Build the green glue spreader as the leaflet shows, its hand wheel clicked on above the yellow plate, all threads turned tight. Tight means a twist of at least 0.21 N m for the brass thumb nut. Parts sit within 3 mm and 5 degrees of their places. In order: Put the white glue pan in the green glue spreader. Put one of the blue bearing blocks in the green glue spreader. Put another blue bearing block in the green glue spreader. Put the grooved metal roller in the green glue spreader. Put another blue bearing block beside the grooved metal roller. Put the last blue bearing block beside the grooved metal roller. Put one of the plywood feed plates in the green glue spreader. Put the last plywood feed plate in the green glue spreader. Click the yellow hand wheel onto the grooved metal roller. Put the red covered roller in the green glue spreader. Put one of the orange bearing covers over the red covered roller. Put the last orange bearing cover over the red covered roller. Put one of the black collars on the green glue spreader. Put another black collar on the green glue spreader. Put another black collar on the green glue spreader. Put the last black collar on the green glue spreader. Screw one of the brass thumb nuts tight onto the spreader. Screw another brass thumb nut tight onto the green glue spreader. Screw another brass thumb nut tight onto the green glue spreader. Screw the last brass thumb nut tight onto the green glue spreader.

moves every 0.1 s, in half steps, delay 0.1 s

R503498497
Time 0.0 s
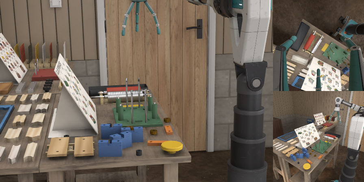C514 R507565799500600500512500401175t500404700i583548700m417548700e582522836

R503504497
R502516499e500530500
R502536499e498554501
R502556499e497572500
R502568499e498580501
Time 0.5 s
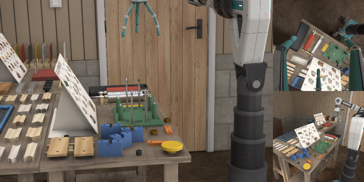C514 R507568799500600500512500401175t500404700i583548700m417548700e581528836

R502568499e501578502
R503562497e501574502
R503548497e498568501
Re498550501
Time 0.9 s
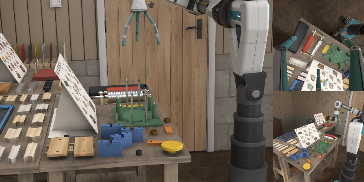C514 R507579799500600500513500401175t500404700i583548700m417548700e581539836

hold
hold
hold
hold
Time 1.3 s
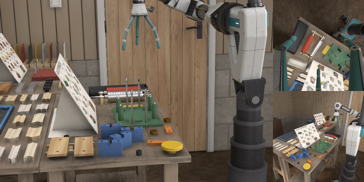C514 R507581799500600500513500401175t500404700i583548700m417548700e581542836

R503498497
hold
hold
R503498497 B503493500
B508480500
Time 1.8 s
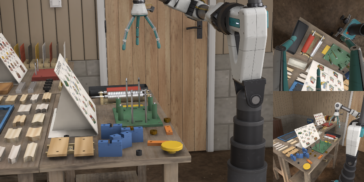C514 R507581799500600500512500401175t500404700i583548700m417548700e580542837

B514465500
B518454500
B520450500
B519453500
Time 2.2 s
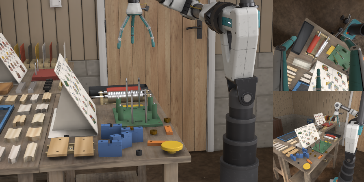C514 R497582818500600500512500401175t500404700i583548700m417548700e572543852

B515462499
B510476499
hold
hold
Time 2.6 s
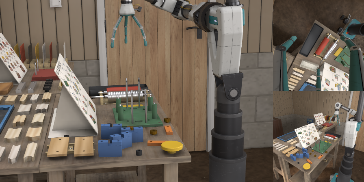C514 R492583828501600499512499401175t500404700i583548700m417548700e566542863

hold
hold
hold
hold
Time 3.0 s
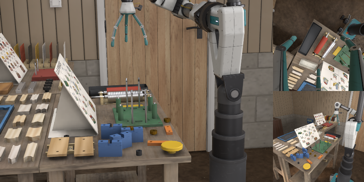C514 R493581824500600501513500401175t500404700i583548700m417548700e566542862

hold
hold
hold
hold
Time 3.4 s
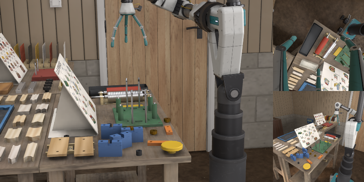C514 R493582826500600500512500401175t500404700i583548700m417548700e566542863

R485512489500488500500t500501500i499500500m501500500
R463528482500472500500t500507500i494497500m506497500
R434550470500454500500t500512500i490494500m510494500
R413564462500440500500t500511500i490494500m510494500
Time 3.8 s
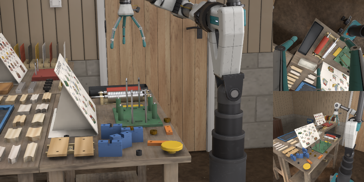C514 R488585824501600500523499403164t500411700i577544700m423544700e563540862

R401574454500430503500t500511500i491494500m509494500
R394580452500426503500t500511500i491494500m509494500
R393582451500424503500t500511500i491495500m509495500
R390582451500424503500t500510501i486492502m514492502
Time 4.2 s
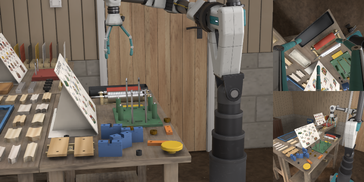C514 R472597817501600500558499418135t500426700i564537700m436537700e551532857

R390584451500424503500t500501500i499500500m501500500
R390584451500422503500t500504500i495497500m505497500
R391584449498422504500t500520500i477487499m523487499
R390584451498422504500t500500499i501501499m499501499
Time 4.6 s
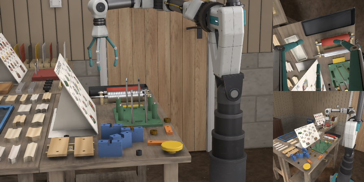C514 R455611810501600500586499448110t500437700i552530701m448530701e534529848

R390582451498422504500t500493499
R390582451500424503500
R393580451500424503500
R397578452500428503500t500499500
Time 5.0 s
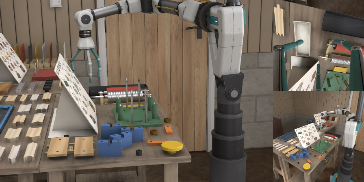C514 R437624803501600500599499487127t500430699i560535700m440535700e518533836

R415570461500436503500
R435558469500450503500
R462546481500466503500
R482534489
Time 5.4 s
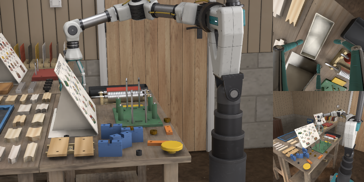C514 R425634798501600500599499517127t500430699i560535699m440535699e508539825

R496520495
hold
hold
hold
